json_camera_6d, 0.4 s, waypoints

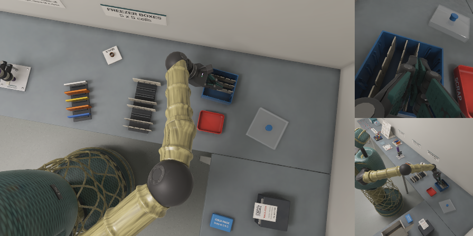R 168 -138 1074, 74 30 61, -28 95 -12, 1. Camera 1907, 1 -13 -99
{"arm": {"position": [0.168, -0.138, 1.074], "rotation": [0.612, 0.082, -0.787, -0.282, 0.952, -0.120], "gripper": 0.001}}

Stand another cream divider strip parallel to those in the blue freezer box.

{"arm": {"position": [0.168, -0.138, 1.076], "rotation": [0.612, 0.082, -0.787, -0.281, 0.952, -0.120], "gripper": 0.011}}
